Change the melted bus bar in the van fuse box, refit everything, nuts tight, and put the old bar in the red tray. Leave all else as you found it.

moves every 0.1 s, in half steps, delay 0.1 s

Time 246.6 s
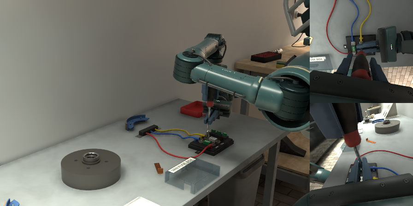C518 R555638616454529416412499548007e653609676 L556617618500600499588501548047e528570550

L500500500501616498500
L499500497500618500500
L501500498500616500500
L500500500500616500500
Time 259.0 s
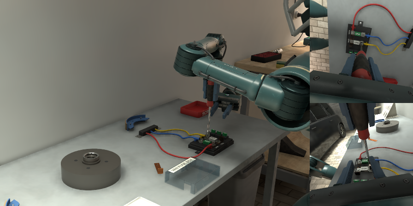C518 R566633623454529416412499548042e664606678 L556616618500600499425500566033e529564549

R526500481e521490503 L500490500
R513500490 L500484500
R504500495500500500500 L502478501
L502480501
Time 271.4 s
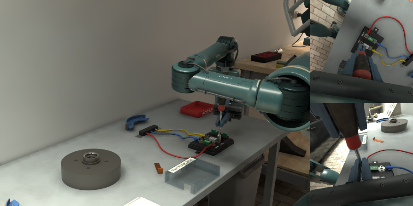C518 R565637608454529416412499548006e660608677 L566618610500600500407500536029e526577549

hold
hold
L500500500500476500500
L500498500500448500500
L500498500500422500500
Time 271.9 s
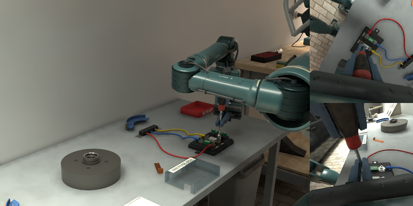C518 R565637608454529416412499548007e660608677 L566618610500600500403500523029e526577549

L500498500500400500500e501484498
L500500500500390500500
L500500500500388500500
L500500500500388500500
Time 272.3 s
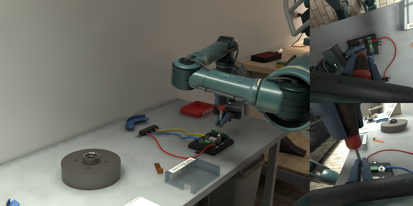C518 R565637608454529416412499548007e660608677 L566618610500600500413500451029e526574548

L500500500500388500500
L501498498500388500500
L501498498500388500500
L501498498500388500500
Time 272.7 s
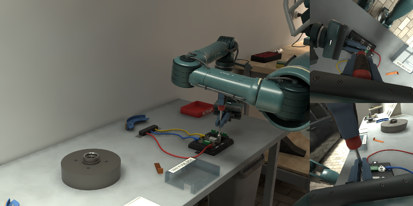C518 R565637608454529416412499548007e660608677 L566618610500600500480500402029e526572548

L501500498500388500500
L501500498498388499500e503482499
L500500500498388499500
L501500498498388499500
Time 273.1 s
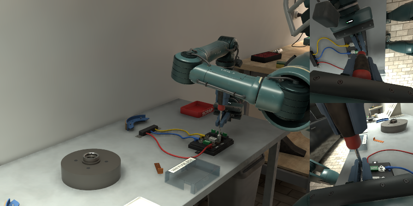C518 R565637608454529416412499548007e660608677 L566617610499600500560501420029e527569547

L501500498500388500500
L503498499500388500500
L503498499498390499500
L502498501498388499500
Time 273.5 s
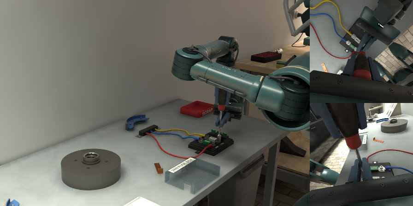C518 R565637608454529416412499548007e660608677 L566617610499600500600501493029e527566547

L503498499498386499500e505478498
L503498499500388500500
L503498499500388500500
L500500500498386499500
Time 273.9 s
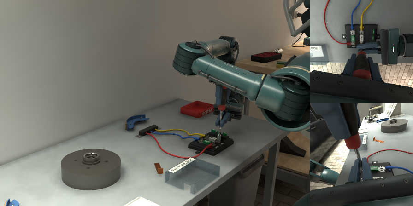C518 R565637608454529416412499548007e660608677 L566617610499600500571501570029e528562546

L500500500498386499500
L503500499500388500500
L503500499500390500500
L500498500500388500500
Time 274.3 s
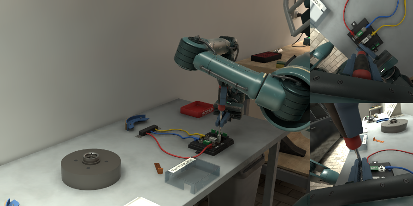C518 R565637608454529416412499548007e660608677 L566617610499600500494500600029e529558546

L500498500500394500517
L500498500500434500500e507480499
L500500500
hold
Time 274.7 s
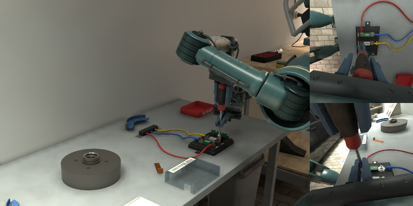C518 R565637608454529416412499548006e660608677 L566617610500600499438500578046e531554545

L500500500500508500500
L500500500500548500500
L498500499500592500500
L498500499500614500500
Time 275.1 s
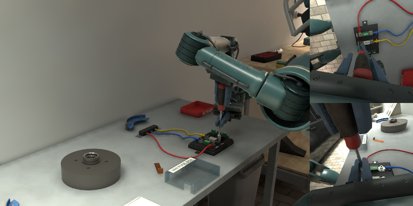C518 R565637608454529416412499548006e660608677 L566617610500600499459500591046e530554545

L500500500500618500500
L500500500500616500500
L500500500500616500500
L500500500500618500500
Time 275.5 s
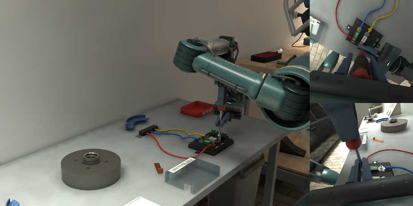C518 R565637608454529416412499548006e660608677 L566617610500600500545500590046e528560546

L500500500500618500500
L500500500500616500500
L500500500498616499500
L502500501500614500500e500510504
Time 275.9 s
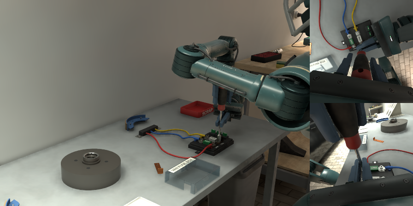C518 R565637608454529416412499548006e660608677 L566617610500600500598500521046e527565546

L502500501500616500500
L500500500500618500500
L500500500500616500500
L500500500500616500500
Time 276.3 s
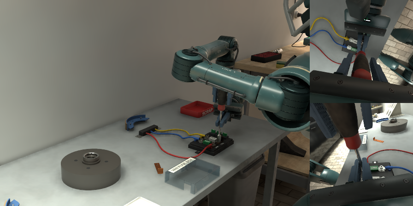C518 R565637608454529416412499548006e660608677 L566617610500600500579500438046e527568547

L500500500500618500500
L500500500500616500500
L500500500498616499500
L500500500498616499500
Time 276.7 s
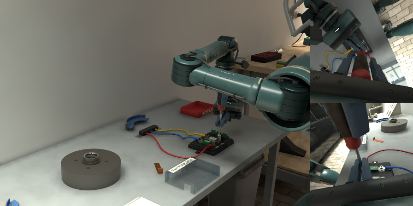C518 R565637608454529416412499548006e660608678 L566617610500600500502500400046e527571547

L500500500500616500500e498508499
L500500500500616500500
L500500500500616500500
L500500500500618500500
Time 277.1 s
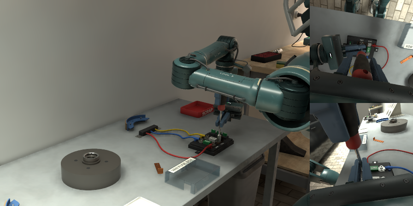C518 R565637608454529416412499548006e660608677 L566617610500600499424499435046e526573548

L501500498500618500500
L501500498500618500500
L500500500500608500460
L500500500500568500460
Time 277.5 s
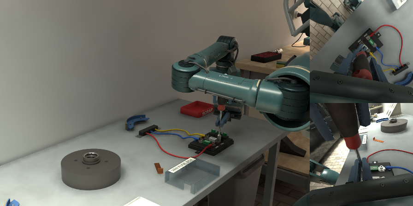C518 R565637608454529416412499548006e660608677 L566617610500600500401500517046e526576548

L500500500500524500460
L500500500500504500464
hold
hold
hold
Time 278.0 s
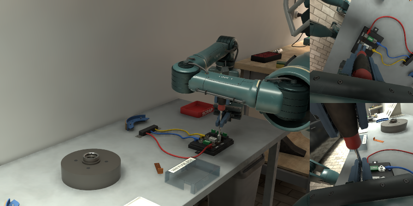C518 R565637608454529416412499548006e660608677 L566617610500600500407500537033e526577549

hold
L500500500500476500500
L499498502501448498500
L499498502501420498500e498490495
L500498500500400500500
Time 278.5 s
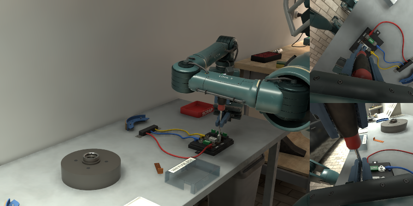C518 R565637608454529416412499548007e660608677 L566617610500600500401500511033e526577548

L500498500500390500500
L500498500500388500500
L500498500500388500500
L501498498502388501500
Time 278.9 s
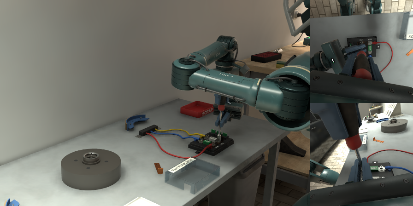C518 R564637608454529416412499548007e660608677 L566617610500600500425500434033e526574548

L501498498502388501500
L500498500500388500500e503482499
L500498500500388500500
L501498498499386502500
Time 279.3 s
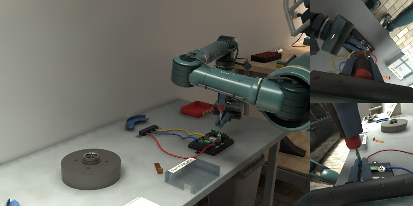C518 R565637608454529416412499548007e660608677 L566617610500600500500500400033e526572547

L501498498499388502500
L501498498500388500500
L501500498500388500500
L500500500498386499500
